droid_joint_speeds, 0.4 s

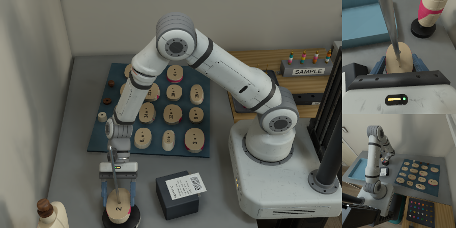R joints 0 43 115 72 50 29, 539 160 93, 3 73 -68, 100 -4 0, 72. Torso joints 538. Base. Camera 404 871 1153, -2 -72 -70, -100 4 0

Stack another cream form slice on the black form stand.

[0.00, -0.01, 0.00, 0.00, -0.01, 0.01, 0.21, 0.000, 0.000, 0.000, 0.000]
